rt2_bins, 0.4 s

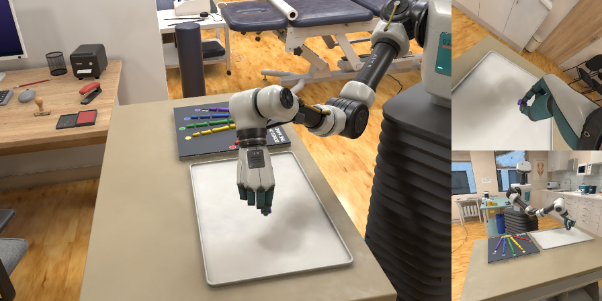R 647 -99 863, -2 0 -100, 60 80 -1, 0, tips 15 36 124, 16 55 126, 7 44 64, -10 41 57, -21 41 52. Base. Camera 1148 429 1458, -52 -68 -52, -77 63 -6

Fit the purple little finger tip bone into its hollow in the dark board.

0 104 47 129 132 134 120 255 128 128 128 128 128 128 128 129 127 128 129 127 128 129 128 128 128 128
